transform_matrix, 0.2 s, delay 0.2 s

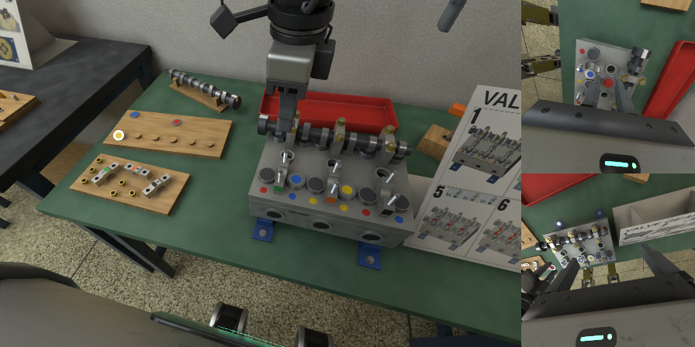R 468 -178 350, 0 0 -100, 0 -100 0, 110. L 402 50 222, 0 0 -100, 100 0 0, 26. Base. Head 14 53. Camera 111 18 462, 58 15 -80, 25 -97 0
right matrix: 1.000 0.000 0.000 0.468 0.000 -1.000 0.000 -0.178 0.000 0.000 -1.000 0.350; gripper: 0.110
left matrix: 0.002 1.000 0.004 0.402 1.000 -0.002 0.000 0.050 0.000 0.004 -1.000 0.222; gripper: 0.026
base: 0.000 0.000 0.000
head: 0.252 0.931

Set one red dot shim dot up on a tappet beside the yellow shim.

left matrix: 0.002 1.000 0.003 0.376 1.000 -0.002 -0.003 -0.046 -0.003 0.003 -1.000 0.234; gripper: 0.000
